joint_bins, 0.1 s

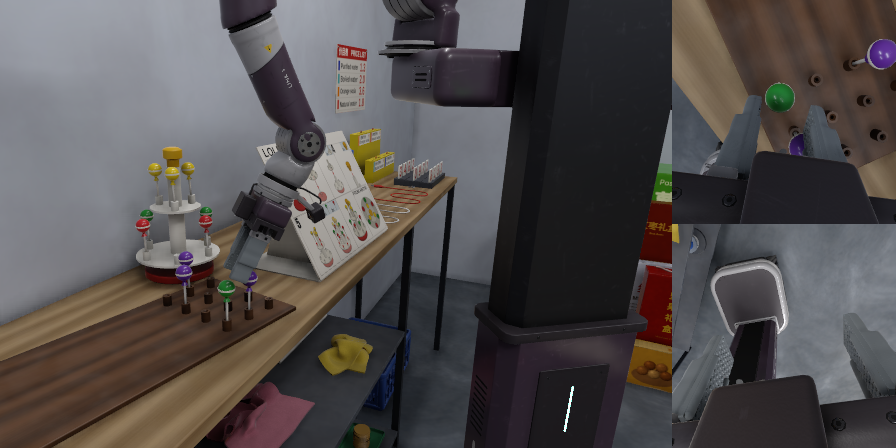R joints 13 26 10 134 0 11 -13, 328 -249 323, 0 0 -100, 0 -100 0, 94. L joints 108 66 30 110 -4 -53 -5, -23 497 110, -8 46 -89, 99 17 0, 38. Torso joints 980. Base. Camera -768 512 401, 93 -22 -28, -22 -98 3

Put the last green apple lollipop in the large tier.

128 128 128 128 128 128 128 255 128 133 127 122 128 130 128 102 128 128 128 128
